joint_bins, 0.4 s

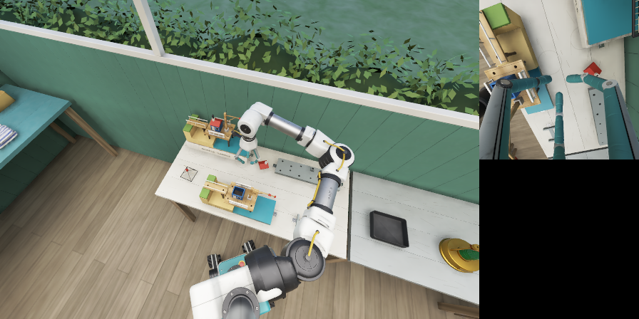R joints 90 52 -81 96 -90 99 -53, 521 -222 238, -1 -1 -100, 13 -99 0, 32, tips 0 -22 199, 19 11 200, -19 12 200. Torso joints 391. Base. Camera 57 -29 1100, 48 -16 -86, -31 -95 0

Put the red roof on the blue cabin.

128 137 129 106 125 128 40 47 128 128 128 128 128 128 128 128 128 128 128 128 128
